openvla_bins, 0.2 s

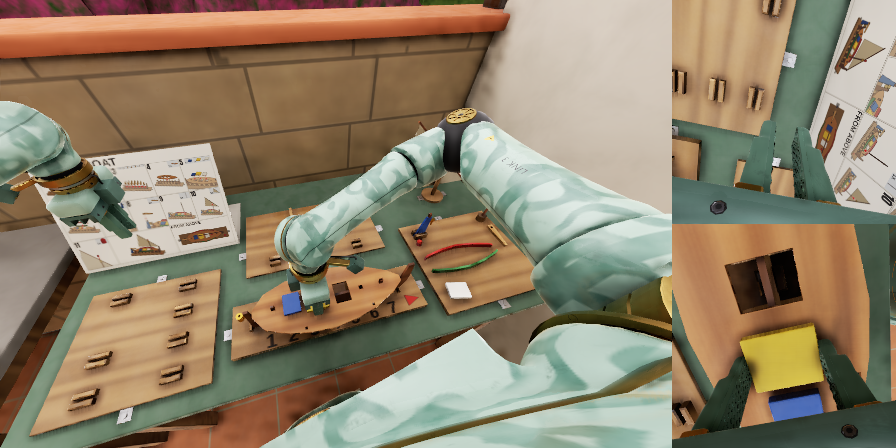R -47 162 504, 0 66 75, 26 73 -64, 57. L -451 9 480, 0 66 75, -25 -73 64, 16. Base. Head -24 49. Camera 567, 0 -66 -75

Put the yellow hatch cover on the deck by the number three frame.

128 128 128 128 128 128 167 128 128 128 128 128 128 37 128 128 128 128 128
